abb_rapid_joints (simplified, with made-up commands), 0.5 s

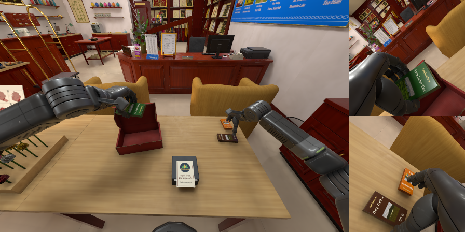R joints 60 49 -53 88 48 -68 36, 592 -316 915, 0 0 -100, 100 -6 0, 96, tips 15 -12 123, 21 105 124, 4 106 126, -13 107 122, -28 104 102. L joints 84 60 -60 131 51 -78 58, 472 190 1125, 37 -6 -93, -91 16 -37, 52, tips 16 -13 124, 21 -80 126, 5 -80 125, -12 -80 122, -27 -77 109. Torso joints 299. Base. Head 2 38. Camera 97 2 1400, 77 2 -64, 3 -100 0
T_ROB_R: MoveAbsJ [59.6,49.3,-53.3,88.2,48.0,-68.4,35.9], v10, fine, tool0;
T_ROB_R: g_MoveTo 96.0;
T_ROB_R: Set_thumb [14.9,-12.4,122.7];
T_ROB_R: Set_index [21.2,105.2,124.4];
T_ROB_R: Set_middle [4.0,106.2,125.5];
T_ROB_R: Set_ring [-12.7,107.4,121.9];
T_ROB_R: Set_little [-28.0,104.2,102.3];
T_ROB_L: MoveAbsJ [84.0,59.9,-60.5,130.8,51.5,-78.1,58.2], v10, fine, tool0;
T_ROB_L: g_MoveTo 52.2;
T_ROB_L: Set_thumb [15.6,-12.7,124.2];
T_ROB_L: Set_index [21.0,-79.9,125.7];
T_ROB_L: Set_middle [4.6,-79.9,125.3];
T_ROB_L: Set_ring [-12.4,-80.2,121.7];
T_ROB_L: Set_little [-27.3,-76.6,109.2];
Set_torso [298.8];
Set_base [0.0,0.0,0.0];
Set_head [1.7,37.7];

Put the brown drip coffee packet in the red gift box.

T_ROB_R: MoveAbsJ [58.7,48.8,-53.6,86.5,47.3,-66.8,35.4], v30, fine, tool0;
T_ROB_R: Set_thumb [15.0,-12.6,122.7];
T_ROB_R: Set_index [21.2,105.2,124.1];
T_ROB_R: Set_middle [4.1,106.2,124.7];
T_ROB_R: Set_ring [-12.6,106.5,121.8];
T_ROB_R: Set_little [-28.0,104.2,102.4];
T_ROB_L: g_MoveTo 37.7;
T_ROB_L: Set_thumb [16.4,-33.9,121.1];
T_ROB_L: Set_index [20.7,-69.2,124.6];
T_ROB_L: Set_middle [4.9,-72.3,123.5];
T_ROB_L: Set_ring [-12.2,-77.7,121.5];
T_ROB_L: Set_little [-27.4,-76.5,109.2];
